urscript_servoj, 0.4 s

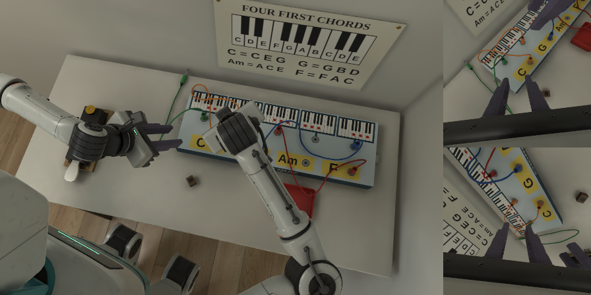R joints 87 42 -65 102 80 -87 -4, 553 -137 209, 41 26 -87, -83 50 -24, 36. L joints 100 25 -86 120 -112 79 68, 462 -13 175, 52 -26 -81, -49 -87 -3, 36. Torso joints 255. Base. Camera 246 -295 994, 28 18 -94, 45 -89 -3
servoj([1.5225, 0.7287, -1.1342, 1.7772, 1.3942, -1.5156, -0.0703]) # right
rq_move(183) # right
servoj([1.7385, 0.4396, -1.5093, 2.0934, -1.9615, 1.3860, 1.1872]) # left
rq_move(183) # left
set_torso([0.255])
set_base([0.000, 0.000, 0.0000])

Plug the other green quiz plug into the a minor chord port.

servoj([1.5044, 0.4394, -1.1869, 1.5597, 1.1981, -1.4084, 0.2615]) # right
servoj([1.7971, 0.4530, -1.3315, 2.1500, -1.5267, 1.4076, 0.7150]) # left
set_base([0.000, 0.000, -0.0003])
